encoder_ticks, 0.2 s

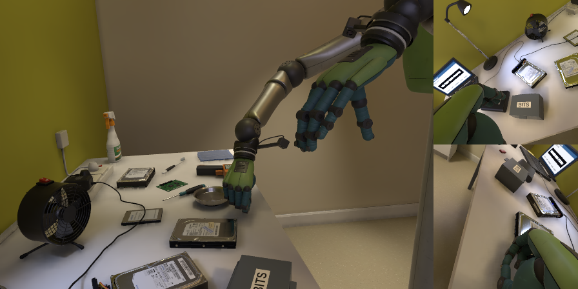R joints 63 24 -95 61 91 -30 -26, 622 -73 10, 0 -1 -100, 56 83 -1, 0, tips 18 39 106, 20 51 108, 7 43 68, -10 41 61, -21 40 55. L joints 44 38 -33 108 35 -91 37, 586 227 268, 0 0 -100, -100 0 0, 96, tips 15 12 123, 21 -106 124, 4 -106 125, -13 -107 122, -28 -104 102. Camera 878 607 373, -25 -94 -24, -96 27 -4
2769,2319,965,2743,3086,1703,1755,0,18,39,106,20,51,108,7,43,68,-10,41,61,-21,40,55,2547,2476,1672,3274,2446,1011,2466,96,15,12,123,21,-106,124,4,-106,125,-13,-107,122,-28,-104,102

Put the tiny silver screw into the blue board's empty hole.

2740,2291,1042,2671,3206,1605,1470,0,18,41,105,20,49,106,7,44,68,-10,41,60,-21,40,55,2547,2476,1672,3274,2446,1011,2466,96,15,12,123,21,-106,124,4,-106,125,-13,-107,122,-28,-104,102
